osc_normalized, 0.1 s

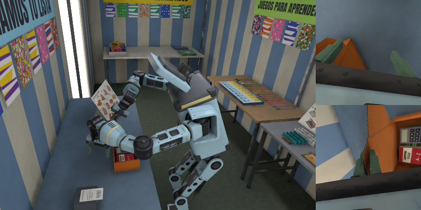R 548 -43 255, 56 5 -83, -82 -10 -56, 9. L 617 183 175, 0 0 -100, 91 -41 0, 110. Base. Camera 422 1246 1041, -12 -88 -46, -99 11 4

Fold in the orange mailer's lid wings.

[-0.007, 0.001, -0.019, 0.021, -0.136, 0.001, 0.85, 0.000, 0.000, 0.000, 0.000, 0.000, 0.000, -1.00, 0.000, 0.000, 0.000]
